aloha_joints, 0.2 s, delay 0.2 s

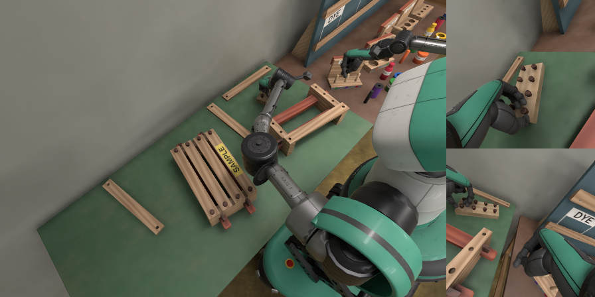R joints 82 116 -81 124 91 -40 25, 406 -438 111, 6 23 -97, 98 -19 1, 0, tips 9 55 117, 21 32 114, 6 45 65, -10 42 57, -22 42 52. L joints 90 -7 -91 60 57 -57 43, 574 -202 44, 0 1 -100, -84 54 1, 19, tips 15 -30 124, 24 -64 125, 6 -64 125, -10 -40 66, -22 -39 59. Torso joints 203. Base. Camera 157 421 828, 41 -32 -85, -69 -72 -6
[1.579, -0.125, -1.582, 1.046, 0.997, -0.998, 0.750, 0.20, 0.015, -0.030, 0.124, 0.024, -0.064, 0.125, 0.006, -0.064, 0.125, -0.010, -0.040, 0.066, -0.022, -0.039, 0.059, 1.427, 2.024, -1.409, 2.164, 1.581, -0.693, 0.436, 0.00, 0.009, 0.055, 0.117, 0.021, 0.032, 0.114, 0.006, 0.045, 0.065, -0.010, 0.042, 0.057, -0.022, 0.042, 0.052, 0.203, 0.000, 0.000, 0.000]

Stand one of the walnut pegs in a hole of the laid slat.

[1.574, -0.127, -1.584, 1.043, 0.992, -0.992, 0.752, 0.06, 0.015, -0.036, 0.124, 0.024, -0.056, 0.125, 0.006, -0.056, 0.125, -0.010, -0.040, 0.066, -0.021, -0.039, 0.059, 1.427, 2.024, -1.410, 2.164, 1.582, -0.692, 0.435, 0.00, 0.012, 0.039, 0.126, 0.021, 0.052, 0.123, 0.006, 0.045, 0.062, -0.010, 0.043, 0.055, -0.022, 0.043, 0.050, 0.203, 0.000, 0.000, 0.000]
